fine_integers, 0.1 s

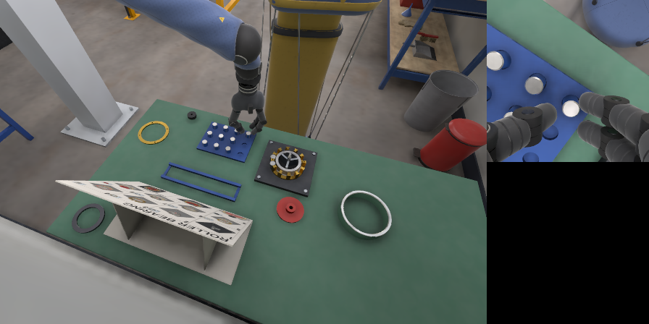R 455 -225 56, 0 1 -100, -30 95 1, 20, tips 0 -22 177, 15 20 178, -15 21 178. Base. Camera 1048 -172 707, -56 -6 -83, -11 99 0
45503,-22457,5630,4717,-31047,-126,2027,0,-2233,17709,1517,2005,17825,-1517,2081,17834,0,0,0

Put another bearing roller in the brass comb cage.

45552,-22468,5109,4686,-31048,-129,2016,0,-2239,17705,1517,1939,17825,-1517,2081,17844,2,3,-1
